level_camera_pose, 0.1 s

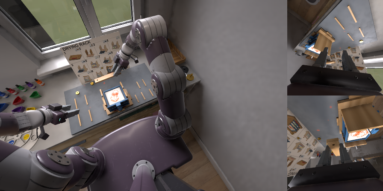R -185 572 469, -56 77 -30, 45 -3 -89, 29. L -371 554 207, 23 82 52, -91 -1 41, 46. Base. Camera 782, 0 89 47, 100 0 0
R454643367444577470545497411029 L407638302523582552409499541046 B500500500

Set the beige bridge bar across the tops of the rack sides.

R459638355444577470545498411023
